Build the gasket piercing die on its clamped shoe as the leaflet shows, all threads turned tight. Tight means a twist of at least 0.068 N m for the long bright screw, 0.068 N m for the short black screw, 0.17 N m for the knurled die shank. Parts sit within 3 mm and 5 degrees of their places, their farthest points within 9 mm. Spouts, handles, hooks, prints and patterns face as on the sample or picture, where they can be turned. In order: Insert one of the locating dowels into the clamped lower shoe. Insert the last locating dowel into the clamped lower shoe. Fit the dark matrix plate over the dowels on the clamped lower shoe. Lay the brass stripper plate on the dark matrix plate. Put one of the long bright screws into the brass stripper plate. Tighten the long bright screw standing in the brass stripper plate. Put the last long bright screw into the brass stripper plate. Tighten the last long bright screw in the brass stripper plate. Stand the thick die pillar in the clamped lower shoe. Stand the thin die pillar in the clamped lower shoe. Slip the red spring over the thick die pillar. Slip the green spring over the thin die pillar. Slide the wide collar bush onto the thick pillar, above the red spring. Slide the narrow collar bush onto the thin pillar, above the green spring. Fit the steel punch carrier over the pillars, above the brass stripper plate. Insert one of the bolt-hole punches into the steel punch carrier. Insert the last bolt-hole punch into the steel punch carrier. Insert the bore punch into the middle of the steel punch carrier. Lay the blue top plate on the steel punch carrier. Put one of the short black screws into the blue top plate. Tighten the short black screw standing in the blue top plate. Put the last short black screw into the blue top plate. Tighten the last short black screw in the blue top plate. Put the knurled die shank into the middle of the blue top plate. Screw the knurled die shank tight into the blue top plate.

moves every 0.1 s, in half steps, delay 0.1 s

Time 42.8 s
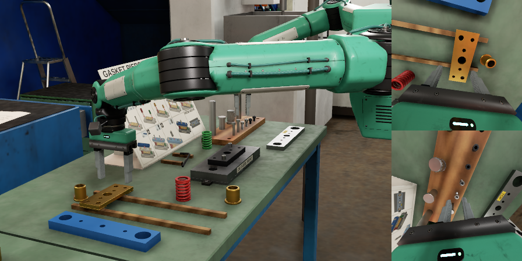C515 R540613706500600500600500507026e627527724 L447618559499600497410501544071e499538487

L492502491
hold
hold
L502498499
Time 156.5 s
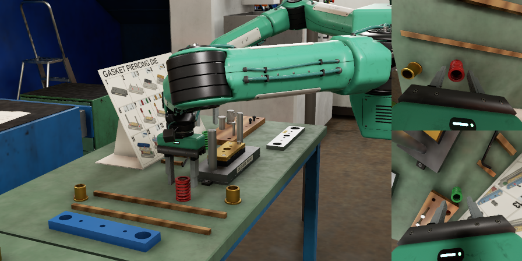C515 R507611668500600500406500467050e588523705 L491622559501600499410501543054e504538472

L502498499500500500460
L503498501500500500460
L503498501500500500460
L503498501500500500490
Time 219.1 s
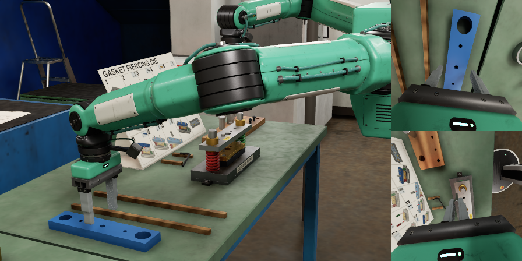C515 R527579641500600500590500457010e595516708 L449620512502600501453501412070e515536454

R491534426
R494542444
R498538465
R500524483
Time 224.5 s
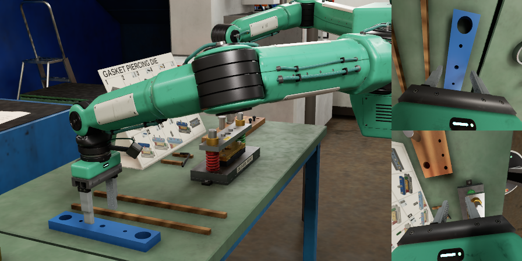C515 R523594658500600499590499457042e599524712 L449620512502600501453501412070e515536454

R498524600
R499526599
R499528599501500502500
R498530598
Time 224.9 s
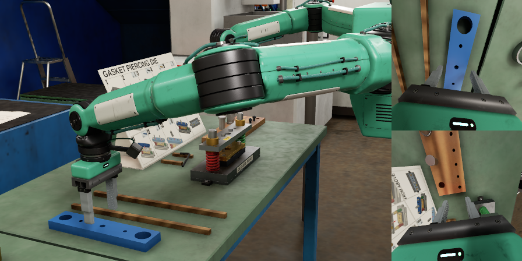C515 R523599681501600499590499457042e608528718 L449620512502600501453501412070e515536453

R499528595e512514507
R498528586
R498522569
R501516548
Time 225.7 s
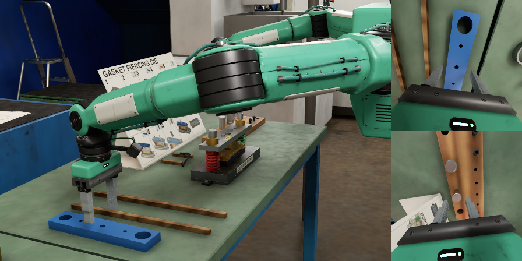C515 R522608709500600500590500457042e613533721 L449620512502600501453501412070e515536453

hold
hold
hold
R502498499
R501498497
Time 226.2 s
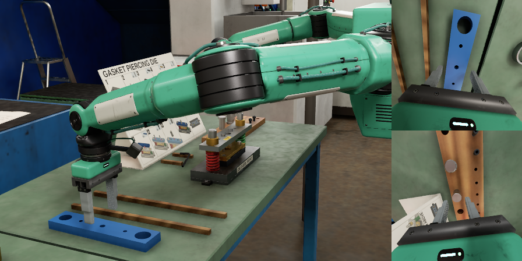C515 R522608709500600500590500457042e613533720 L449620512502600501453501412070e515536453

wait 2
R503498501
hold
R503508501
R503520501
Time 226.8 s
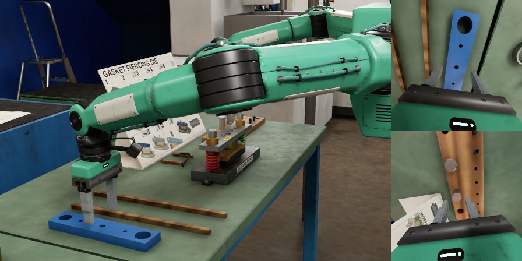C515 R522608709500600500590500457042e613533720 L449620512502600501453501412070e515536453

R503528501
R503526501
R503520501
R503514501
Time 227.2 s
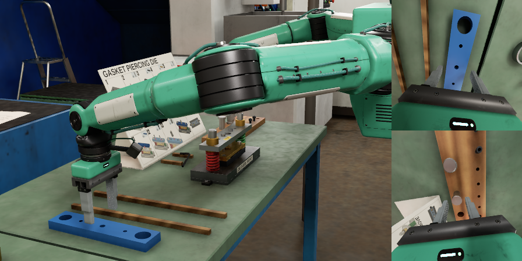C515 R522613709500600500590500457042e612536720 L449620512502600501453501412070e515536453

R503506501
hold
R502498499500500500460
R502498499500500500460
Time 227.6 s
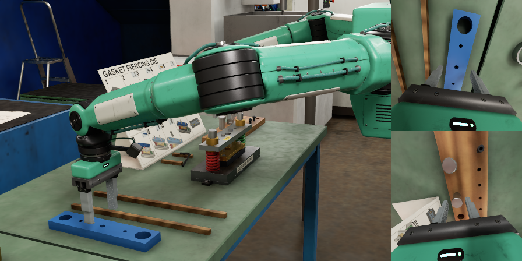C515 R522616709500600500590500457042e612537720 L449620512502600501453501412070e515536453

R502498499500500500466
hold
hold
hold
R503480501
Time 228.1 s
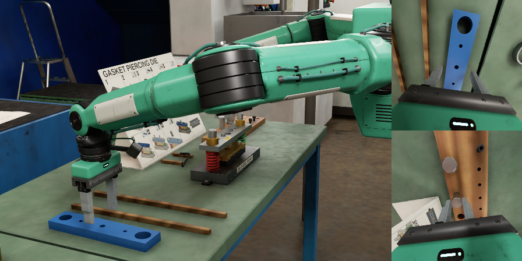C515 R522616709500600500590500457027e612537720 L449620512502600501453501412070e515536453

R504458495
R503440472
R504432445e491464494
R502436424
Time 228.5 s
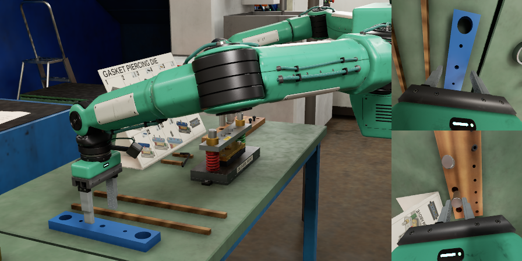C515 R522607704500600500590500457027e613534720 L449620512502600500453501412070e515536453

R503446411
R503454408
R503458408
R502462407
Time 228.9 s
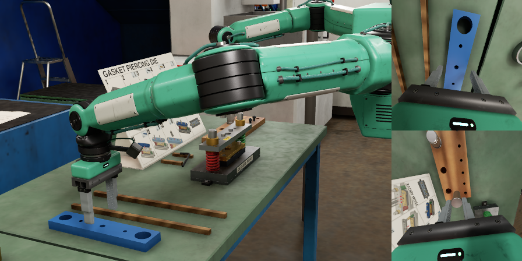C515 R522595685500600500590500457027e609527718 L449620512502600501453501412070e515536453

R503464404
R503466404e455476473
R503468404e453474469
R503472404e450480466
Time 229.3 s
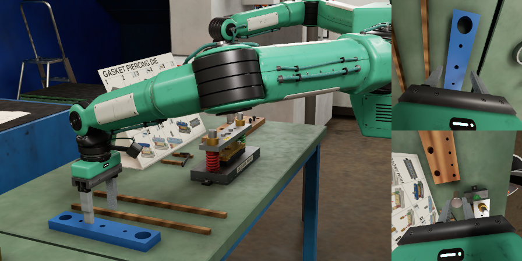C515 R522588663500600500590500457027e602522714 L449620512502600501453501412070e515536453

R503476401e448484463
R502478402e446488459
R503482401e445486455
R503490401
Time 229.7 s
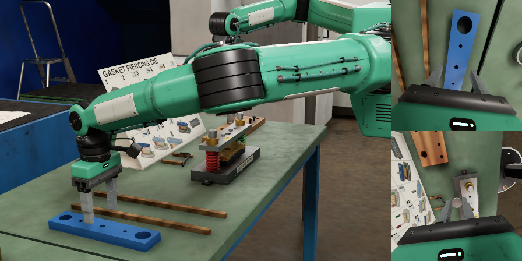C515 R521583641500600500590500457027e591518706 L448620512502600501453501412070e515536454

R503498404
R503512416
R504526435
R504528463
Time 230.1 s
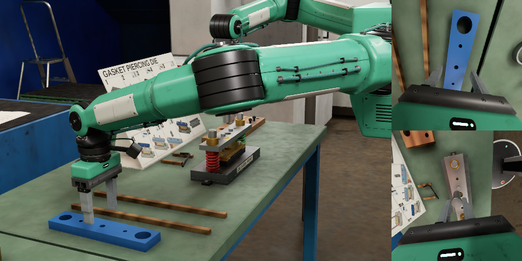C515 R521585621500600500590500457027e579516695 L448620512502600501453501412070e515536454

R503520486
R503510498
hold
hold
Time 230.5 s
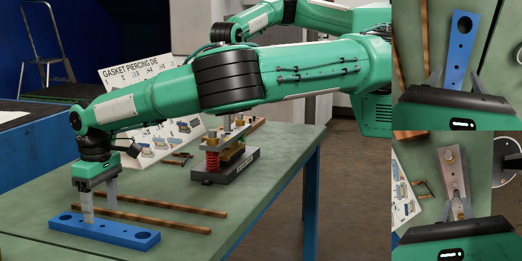C515 R521589617500600500590499457027e576519692 L449620512502600501453501412070e515536454

hold
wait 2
R503496505
hold
hold
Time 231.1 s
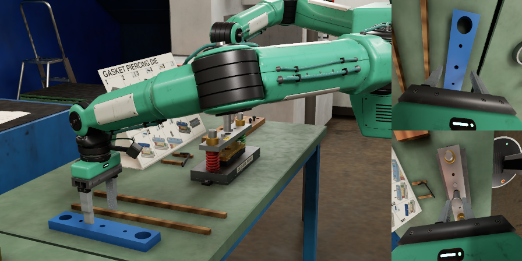C515 R521589618500600500590500457027e576519693 L449620512502600501453501412070e515536453

hold
R503504498
R503512498
R503514501
R504510502
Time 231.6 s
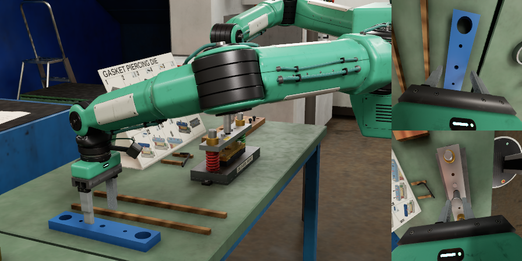C515 R521591617500600500590500457027e575520692 L449620512502600501453501412070e515536453

hold
R503498501
hold
hold
R503514501
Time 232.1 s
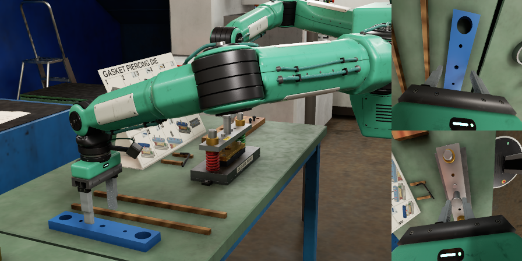C515 R521592617500600500590500457027e575521693 L449620512502600501453501412070e515536453

R503530501
R503538501e492516496
R503538501
R503528501
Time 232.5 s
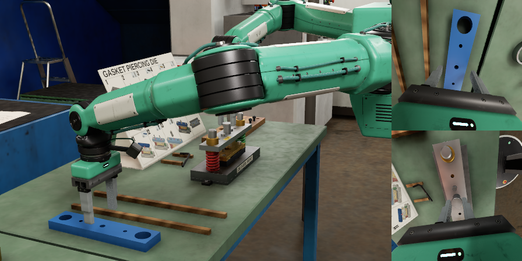C515 R521599617500600500590499457027e574523692 L448620512502600501453501412070e515536454

R503518501
R503514501
R503510501
R503504501
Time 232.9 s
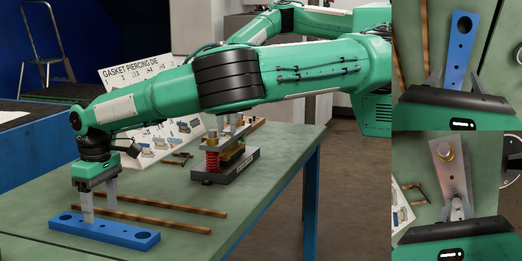C515 R521604617500600500590500457027e574526692 L449620512502600501453501412070e515536454

hold
hold
R503498501
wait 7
R503498501500500500510
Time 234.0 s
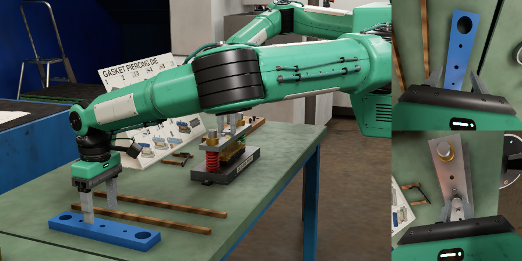C515 R521604617500600500590500457027e574526692 L449620512502600501453501412070e515536454

R503498501500500500509
hold
hold
R503496501 L503502501
R503486501 L503516501498500501500
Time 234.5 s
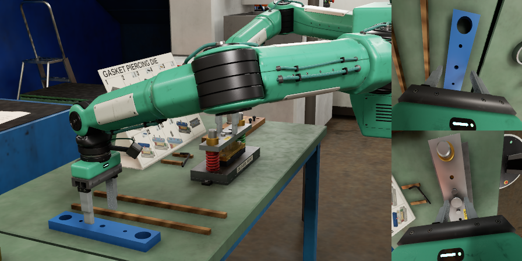C515 R521604617500600500590499457036e573526692 L449620512502600501453501412070e515536454

R504472507500500500490 L502530503
R509450528500498500500 L502536503
R517440554500496500500 L503536501
R522452579500494500500 L504526499
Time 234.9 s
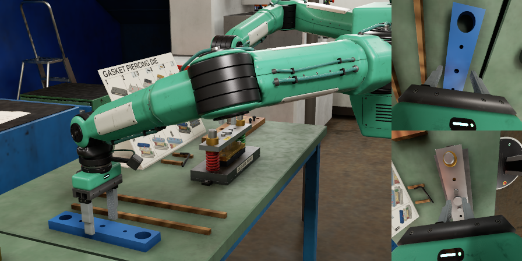C515 R522596621500600500591500458026e576523694 L448627512502600500453501412070e514538455

R529476596500494500500 L504514502499500503460
R529492604500494500500 L502506503498500501460
R529500604500494500500e572504553 L501500502500500500460
R528508602500492500500e570508547 L503500501500500500490
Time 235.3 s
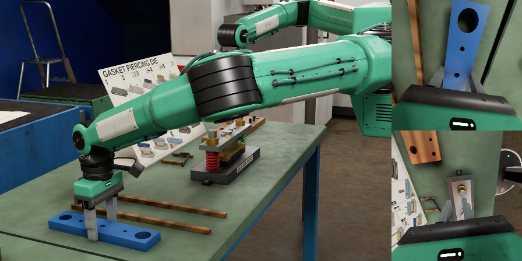C515 R528592643500600500593500462026e591521707 L449630512501600500453500412058e513539456

R527512600500492500500e570514542 L502500499500500500490
R527516600500494500500e570520540 L502500499500500500490
R527518600502494499500e566516533
R528522602502492499500
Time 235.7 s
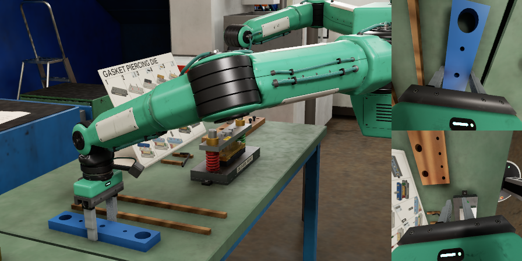C515 R534595665500600499594500467026e608524717 L449630512501600500453500412058e513539456

R525522599500492500500
R525526599500494500500
R525528599500494500500
R527530597500494500500e547514512
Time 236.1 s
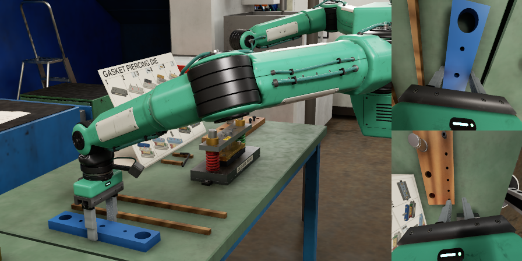C515 R540601688500600499596499473026e623528723 L448630512501600499453500412058e513539456

R526530596503494501500
R525530594503494501500
R524534593500494500500
R522534586500494500500
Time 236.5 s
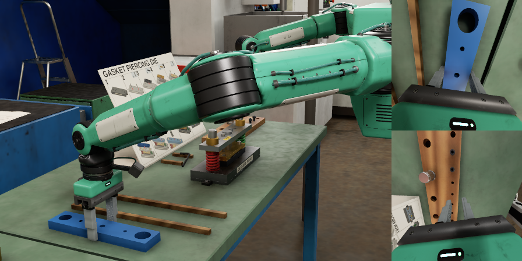C515 R545608710500600500597500477026e634532726 L448630512501600500453500412058e513540456

R519528574500494500500
R514520553
R508512530503498501500
R506504513
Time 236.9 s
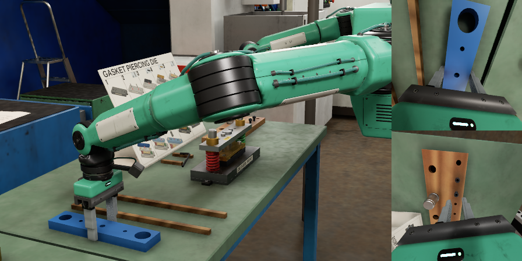C515 R549614724501600499598499481026e639536727 L449630512501600499453500412058e513540456

R504500502
R502498499500500500500
hold
L503498501
L503488501
L505472504500502500500
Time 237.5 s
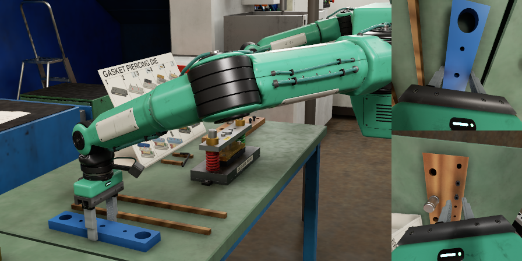C515 R549615725501600500598499481026e640536727 L449630512501600499453500412058e513540456

L516446523500510500500
L533432545501518502500e498472504
L545428564501524502500
L551436572500528500500
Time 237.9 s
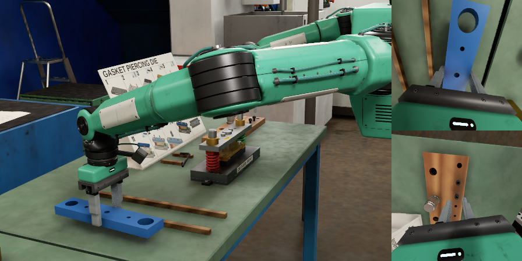C515 R549615725501600500598499481026e640536727 L452622517501600500446500416058e514536455

L553446575500532500500
L554452577500532500500
L556452580500532500500
L558456579500532500500e476480540
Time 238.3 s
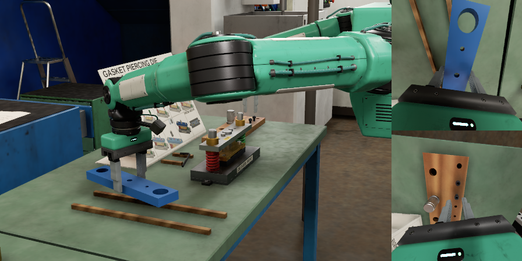C515 R549615725501600500598499481026e640536727 L462611532501600499430500428058e512532458

L558456579500534500500e476478543
L556458580500534500500e475480546
L556462580501532502500e474480554
L558464579500532500500e474478558
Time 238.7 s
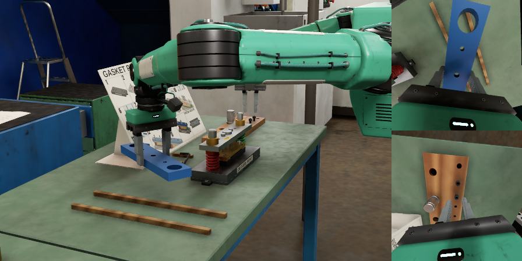C515 R549615725501600500598499481026e640536727 L476602552501600499413500451058e507528467

L559466581500534500500e473484564
L559468581500534500500e475482567
L559468581502534499500e477480573
L558470579502534499500e479484577
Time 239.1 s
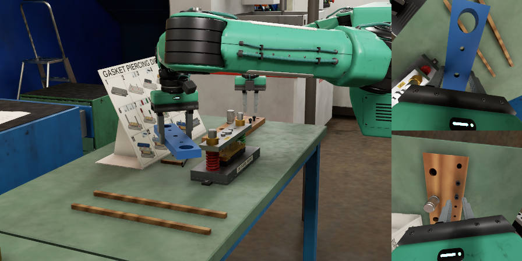C515 R549615725501600500598499481026e640536727 L488595570500600498403500476058e502523480

L559472581501534502500e481486583
L559476581500534500500e483488586
L560478582500534500500e487488588
L560482582500534500500e491492590
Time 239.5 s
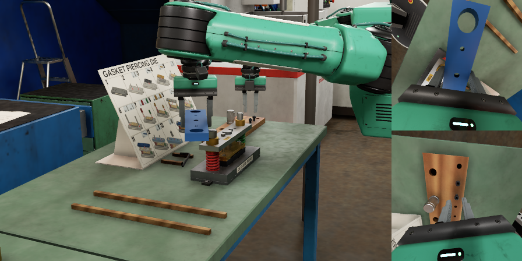C515 R549615725501600500598499481026e640536727 L501590588500600498400500502058e498520497

L558486582502534499500e496494594
L558492579502534499500
L553500571501530502500
L546504561501526502500
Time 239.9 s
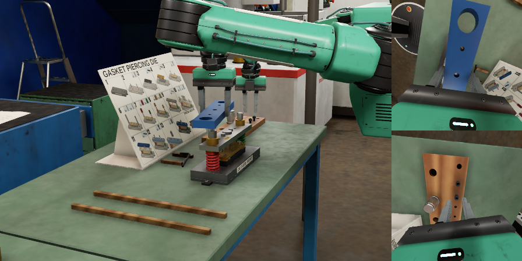C515 R549615725501600500598499481026e640536727 L514588607500600498404501529058e497518518

L532504541502518499500
L519504521502510499500
hold
hold
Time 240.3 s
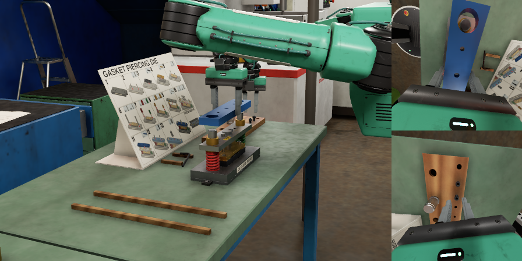C515 R549615726501600500598499481026e640536727 L521591618500600499410500543058e498520530

L501494497
hold
hold
hold
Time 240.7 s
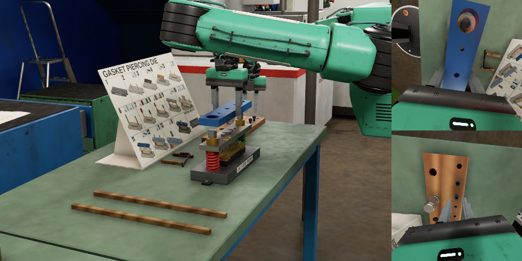C515 R549615725501600500598499481026e640536727 L521591618500600499410500543058e498520530

L501494494
L500494493
hold
hold
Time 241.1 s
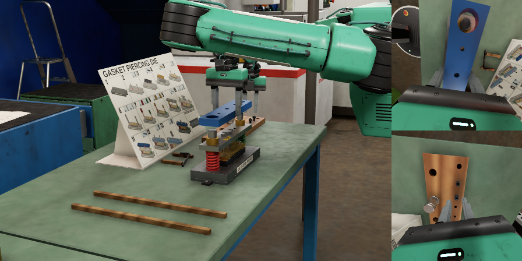C515 R549615725501600500598499481026e640536727 L521591618500600499410500543058e498520529

L501496497
L502508496500502500500
L502522496
L502528496
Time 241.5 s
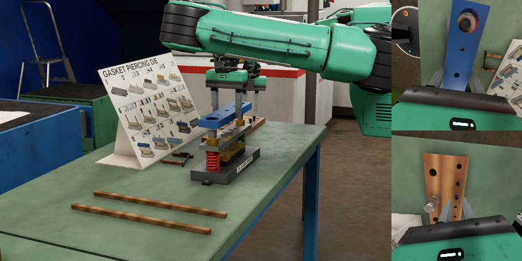C515 R549615725501600500598499481026e640536727 L521593617500600499410500543058e498521529

R501498497 L502528496500500500500
L502518496
L501510497
L501506497
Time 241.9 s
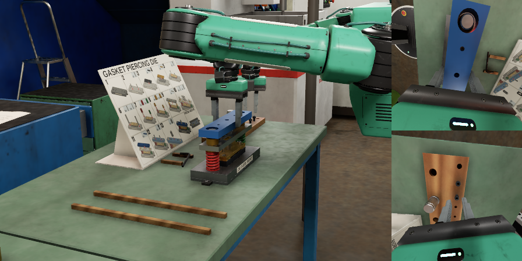C515 R549615725501600500598499481026e640536727 L521599617500600498410500543058e497524530

L502504496
hold
L502498499
hold
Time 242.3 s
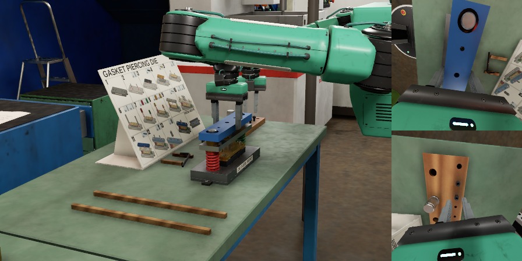C515 R549615725501600500598499481026e640536727 L521601617500600499410500544058e497526530

hold
L501502497
L501510497
L501516497
L501516497
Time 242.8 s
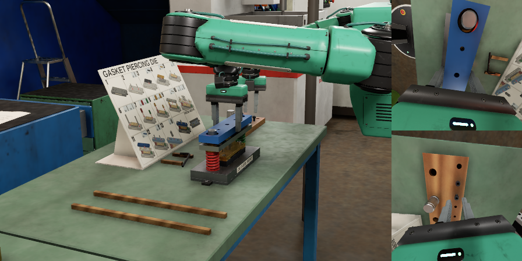C515 R549615725501600500598499481026e640536727 L521602617500600499410500544058e497526530

L502512499
L501512497e501504504
hold
hold
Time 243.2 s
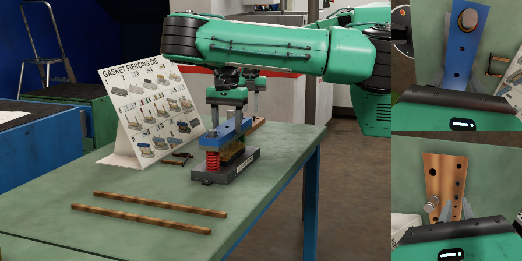C515 R549615725500600500598500481026e640536727 L521604617500600498410501543058e497527531

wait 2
L501504497
L501502497500500500510
L501500497
hold
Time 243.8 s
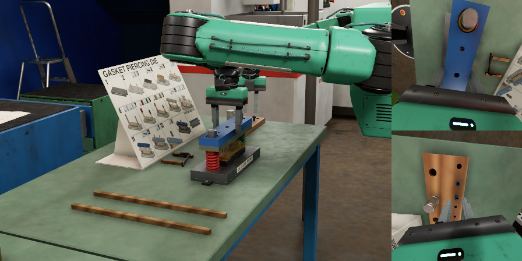C515 R549615725501600500598499481026e640536727 L521604617500600498410501543064e497527531

hold
hold
L501490497
L501482497
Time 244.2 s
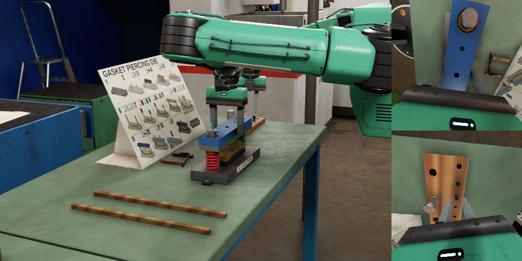C515 R549615725501600500598499481026e640536727 L521604617500600498410501544068e497527531

L501472497
L504462502500500500460
L514452524500500500460
L525452548500500500460
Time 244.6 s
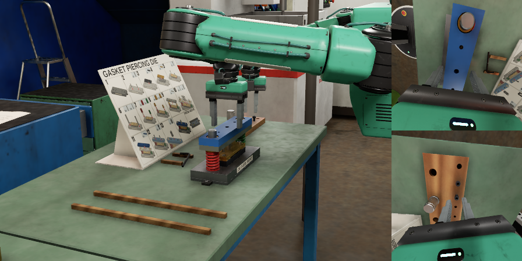C515 R549615725501600500598499481026e640536727 L521599618500600498410501543066e497524531

L531480561502500499460
L530514559503500501474
L519528538
L508520516
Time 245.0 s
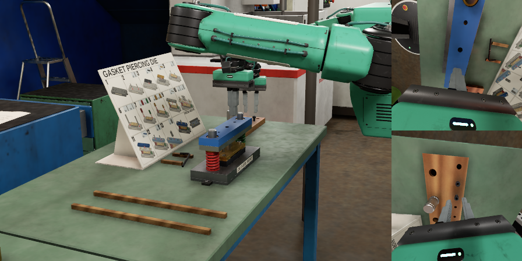C515 R549615726501600500598499481026e640536727 L527595630500600499410501543000e500523543

L504510502
L503504498
L503506498
L502512499
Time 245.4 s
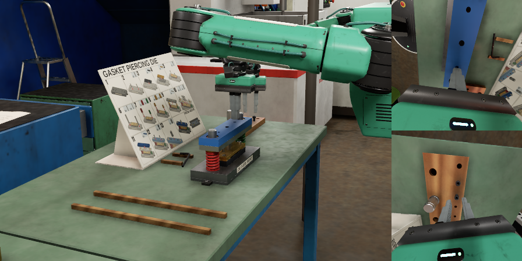C515 R549615725501600500598499481026e640536727 L528598633500600499410500543000e501525546

L501516497
L501516497
L502518496
L502522496499500498500
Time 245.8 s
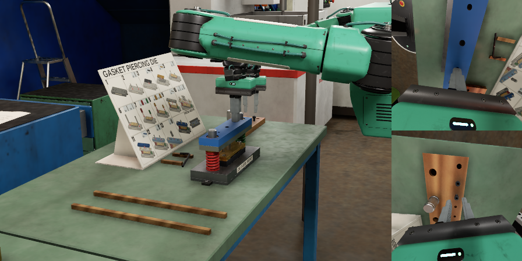C515 R549615725500600500598500481026e640536727 L528600633500600499410500543000e501526546

L502526496
L502530496
L502534496
L502536496
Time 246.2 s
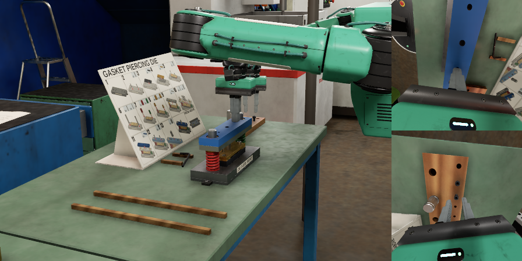C515 R549615725500600500598500481026e639536727 L528600633500600499410500543000e501526546

L502538496
hold
hold
R499510498 L502530496e499510503
R497524499 L502520496
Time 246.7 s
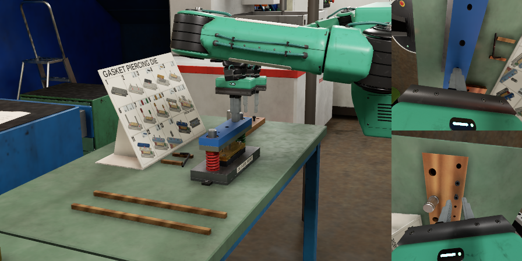C515 R549615725500600500598500481026e639536727 L528600633500600499410500543000e501527547

R497528499 L502504496
R499524498 L497486492
R502516496 L469466475
R503508493501500502474 L441454455
